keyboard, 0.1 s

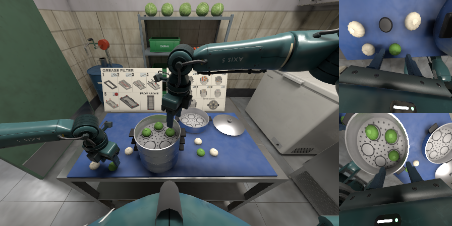R 18 287 308, -6 100 5, 49 -2 87, 56. L -247 457 233, 0 100 1, 96 1 -28, 56. Base. Head 0 40. Camera 525, 0 64 77, 100 0 0

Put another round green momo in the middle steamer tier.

R> d22 f5 s1 i1 e2
